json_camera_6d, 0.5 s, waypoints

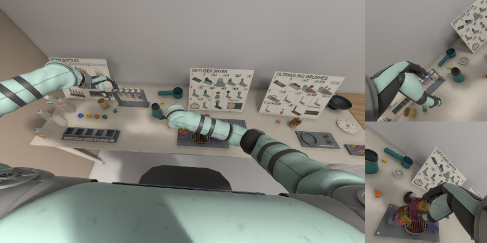R 6 -5 644, -1 52 85, 43 -77 47, 17, tips 9 24 104, 21 53 105, 5 54 105. L -345 -144 596, 19 53 82, -17 84 -51, 61, tips 13 -3 105, 18 -76 105, 3 -76 105. Base. Camera 772, 0 -52 -85
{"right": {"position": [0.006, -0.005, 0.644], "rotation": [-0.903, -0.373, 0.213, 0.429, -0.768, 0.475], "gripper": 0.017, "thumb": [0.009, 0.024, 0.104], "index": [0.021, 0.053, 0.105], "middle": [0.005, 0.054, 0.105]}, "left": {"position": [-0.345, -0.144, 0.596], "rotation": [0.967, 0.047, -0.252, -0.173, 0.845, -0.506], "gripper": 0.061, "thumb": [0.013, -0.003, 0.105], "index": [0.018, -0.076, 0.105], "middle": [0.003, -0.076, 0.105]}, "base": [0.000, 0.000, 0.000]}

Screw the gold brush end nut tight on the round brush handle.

{"right": {"position": [0.008, -0.004, 0.643], "rotation": [-0.864, -0.429, 0.262, 0.503, -0.743, 0.443], "gripper": 0.002, "thumb": [0.022, 0.054, 0.090], "index": [0.018, 0.038, 0.099], "middle": [0.004, 0.038, 0.097]}, "left": {"position": [-0.344, -0.144, 0.595], "rotation": [0.967, 0.048, -0.251, -0.173, 0.845, -0.506], "gripper": 0.061, "thumb": [0.013, -0.003, 0.105], "index": [0.018, -0.076, 0.105], "middle": [0.003, -0.075, 0.105]}, "base": [0.000, 0.000, 0.000]}
